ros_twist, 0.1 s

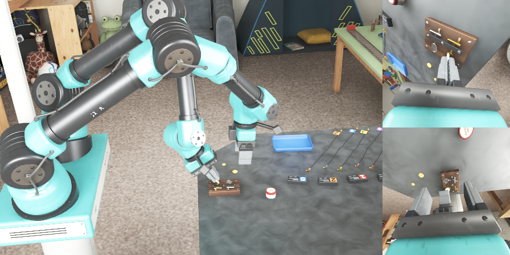R 603 -1 126, -8 0 -100, -1 -100 0, 70. L 511 23 38, 53 0 -85, -85 0 -53, 2. Camera 425 -1256 891, 2 89 -46, 100 -5 -7

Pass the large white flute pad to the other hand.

right_twist: {linear: {x: 0.000, y: 0.000, z: 0.000}, angular: {x: 0.00, y: 0.00, z: 0.00}}
right_gripper: {position: 0.070}
left_twist: {linear: {x: 0.011, y: -0.002, z: 0.013}, angular: {x: 0.00, y: 0.00, z: 0.00}}
left_gripper: {position: 0.003}
